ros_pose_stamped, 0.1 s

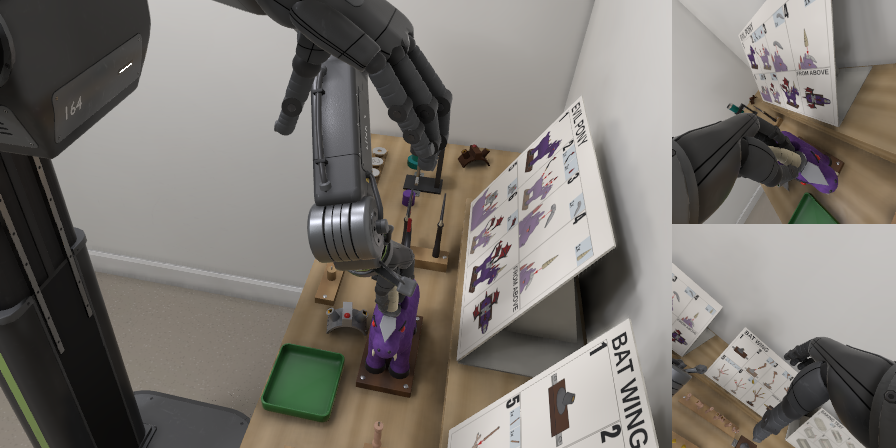R 490 -243 603, 0 0 -100, 100 0 0, 81, tips 13 -10 103, 18 89 104, 3 90 105, -11 90 102, -24 88 86. L 503 -20 228, -1 0 -100, -37 -93 0, 12, tips 11 -26 105, 21 -53 106, 5 -49 106, -8 -34 55, -18 -33 50. Base. Camera 555 -587 796, -17 77 -62, 97 23 2
right_pose: {position: {x: 0.4895, y: -0.2435, z: 0.6026}, orientation: {x: -0.707, y: -0.707, z: 0.001, w: 0.001}}
right_gripper: {position: 0.0806}
right_thumb: {thumb_x: 0.0125, thumb_y: -0.0104, thumb_z: 0.1033}
right_index: {index_x: 0.0178, index_y: 0.0890, index_z: 0.1043}
right_middle: {middle_x: 0.0033, middle_y: 0.0896, middle_z: 0.1053}
right_ring: {ring_x: -0.0105, ring_y: 0.0899, ring_z: 0.1022}
right_little: {little_x: -0.0237, little_y: 0.0878, little_z: 0.0858}
left_pose: {position: {x: 0.5031, y: -0.0200, z: 0.2278}, orientation: {x: 0.982, y: -0.190, z: -0.005, w: 0.000}}
left_gripper: {position: 0.0120}
left_thumb: {thumb_x: 0.0114, thumb_y: -0.0261, thumb_z: 0.1052}
left_index: {index_x: 0.0206, index_y: -0.0527, index_z: 0.1056}
left_middle: {middle_x: 0.0050, middle_y: -0.0486, middle_z: 0.1056}
left_ring: {ring_x: -0.0081, ring_y: -0.0339, ring_z: 0.0553}
left_little: {little_x: -0.0177, little_y: -0.0325, little_z: 0.0500}
base: {forward: 0.0000, left: 0.0000, turn_left: 0.000}

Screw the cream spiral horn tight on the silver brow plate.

right_pose: {position: {x: 0.4897, y: -0.2431, z: 0.6028}, orientation: {x: -0.707, y: -0.707, z: 0.001, w: 0.001}}
left_pose: {position: {x: 0.5064, y: -0.0211, z: 0.2305}, orientation: {x: 0.989, y: -0.147, z: 0.000, w: 0.000}}
left_gripper: {position: 0.0000}
left_thumb: {thumb_x: 0.0139, thumb_y: -0.0365, thumb_z: 0.1022}
left_index: {index_x: 0.0191, index_y: -0.0446, index_z: 0.1041}
left_middle: {middle_x: 0.0050, middle_y: -0.0471, middle_z: 0.1050}
left_ring: {ring_x: -0.0081, ring_y: -0.0340, ring_z: 0.0543}
left_little: {little_x: -0.0178, little_y: -0.0329, little_z: 0.0493}
base: {forward: 0.0001, left: -0.0001, turn_left: 0.000}
